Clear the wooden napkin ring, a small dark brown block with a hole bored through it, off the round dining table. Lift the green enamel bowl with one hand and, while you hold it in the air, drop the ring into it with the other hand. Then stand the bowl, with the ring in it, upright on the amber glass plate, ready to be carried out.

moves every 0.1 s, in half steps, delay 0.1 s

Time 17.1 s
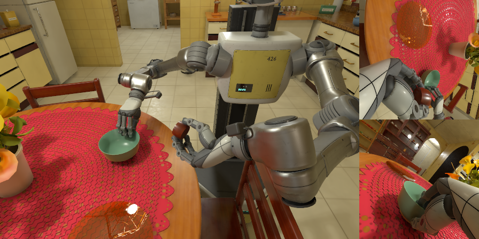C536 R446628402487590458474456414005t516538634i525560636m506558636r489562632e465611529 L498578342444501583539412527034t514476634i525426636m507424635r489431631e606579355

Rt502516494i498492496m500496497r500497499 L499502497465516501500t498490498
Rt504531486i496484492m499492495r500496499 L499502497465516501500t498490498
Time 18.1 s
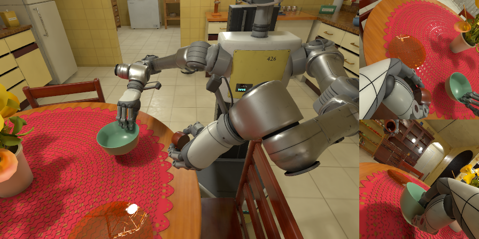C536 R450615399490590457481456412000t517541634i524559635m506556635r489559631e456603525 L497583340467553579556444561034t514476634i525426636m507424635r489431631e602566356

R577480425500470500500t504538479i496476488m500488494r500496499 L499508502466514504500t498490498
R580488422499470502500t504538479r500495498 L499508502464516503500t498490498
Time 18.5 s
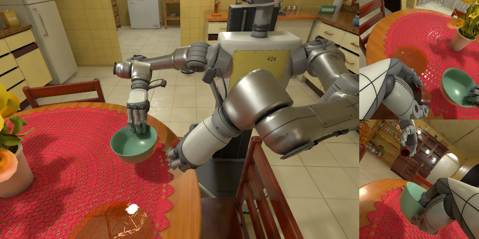C536 R465610383499590457500457410000t517542633i524559635m508556635r489560631e440597507 L497586339475571566564461566034t514476634i525426636m507424635r489431631e604563355

R580492424498470499500t504537479r500495498 L500508504466516504500t498490498
R579492426498472499500t504537479m497488493 L501510503466514504500t498490498
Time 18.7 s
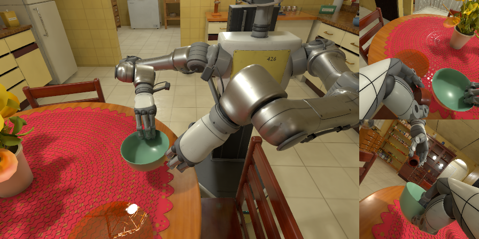C536 R474609375504590457509457410000t517542633i524559635m509556635r489560631e433594495 L497587339478578558568469567034t514476634i525426636m507424635r489431631e605562355

R568492437498476499500t504537479r500495498 L500512504467514502500t497490498
R552492450498480499500t504537480 L502514505467516502500t497490498
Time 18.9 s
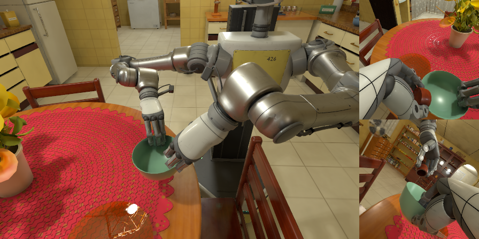C536 R482609367509590458519457412000t517542633i524559635m509556635r489559631e428589482 L496589338480585549572479566034t514476634i525426636m507424635r489431631e606561354

R540494464496484499500t504537480 L502516505464516503500t497490498
R529496475496488499500t504537480 L502518505464516503500t497490498
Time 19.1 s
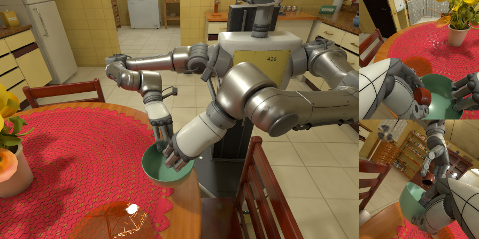C536 R488608361512590459525457413000t517542633i524559635m508556635r489559631e425583473 L496591338482590539576487564034t514476634i525426636m507425635r489431631e608561354

R519498484t503537480 L500522506467516502500t497490498
R512496492498496499500t503537480 L502526507467516502500t497490498
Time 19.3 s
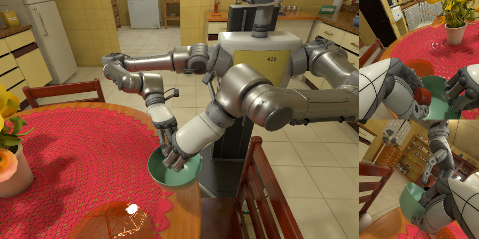C536 R491608358514590459529457415000t517542633i524559635m508556635r489559631e425581469 L496593338483595528580497560034t514476634i525426636m507425635r489431631e610561353

Rt503537480 L502528507466516504500t497490498
R504496501t503537480 L503530508466514504500t497490498
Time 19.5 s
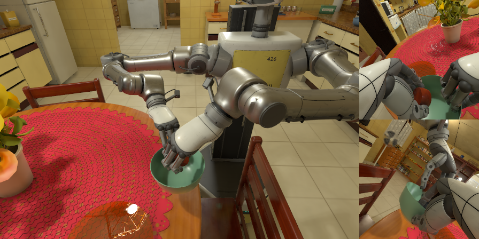C536 R492608357514590459530456415000t517542633i524559635m508556635r489559631e424580467 L496596338484597517583504556034t514476634i525426636m507425635r489431631e611561353

R502498501t503537480 L503526508471512502500t497490498
Rt503537480 L502522505478510500500t497490498
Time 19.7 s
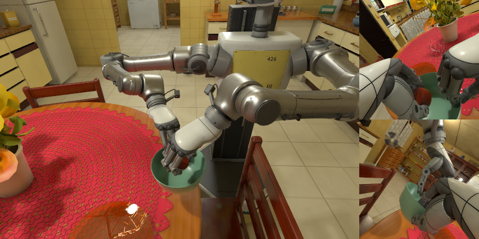C536 R493608357515590459531456415000t517542633i524559635m508556635r489559631e424580466 L496600338483598505586512550034t514476634i525426636m507425635r489431631e613561352

Rt503537480m497487493 L500516504485508500500t497490498
Rt503537481 L502510505488506502500t497490498
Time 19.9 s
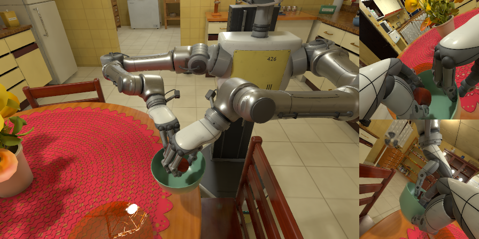C536 R492608356515590459531456416000t517542633i524559635m508556635r489559631e424580466 L496602338483599498588516545034t514476634i525426636m507425635r489431631e614561352

Rt503537480 L503504503491504501500t497490498
Rt503537480m500488493 L503502503t497490498
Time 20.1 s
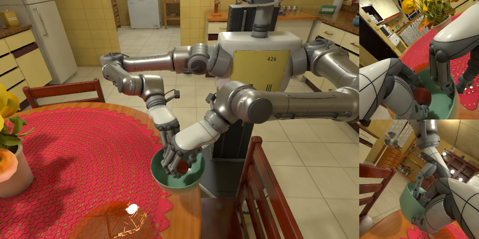C536 R492608356515590459531456416000t517542633i524559635m505556635r489559631e424580466 L496604338482598494589518543034t514476634i525426636m507425635r489431631e615561352

Rt503537480 Lt497490498i499508498
Rt503537480i496476487 Lt497490498
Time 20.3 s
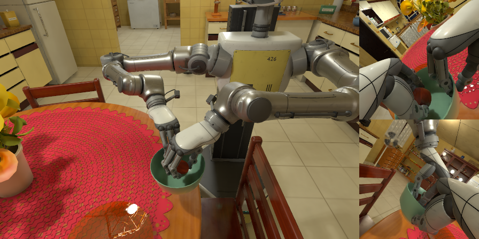C536 R492608356515590459531456416000t517542633i524559635m504556635r489559631e424580466 L496604338483598492589519541034t514476634i525426636m507425635r489431631e615561352

Rt503537480m502489494 Lt497490498
Rt502537480 Lt497490498
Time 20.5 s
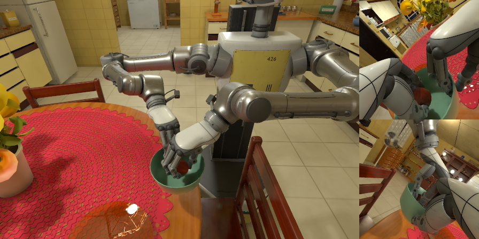C536 R492608356515590459531456416000t517542633i524559635m503556635r489558631e424580466 L496605338483598492589519542034t514476634i525427636m507425635r489431631e615561352

Rt502537480 L504498501497500501500t498492499i500505499
Rt502537480i496476488m500488493 L502496501t499497500i500502500m500501500
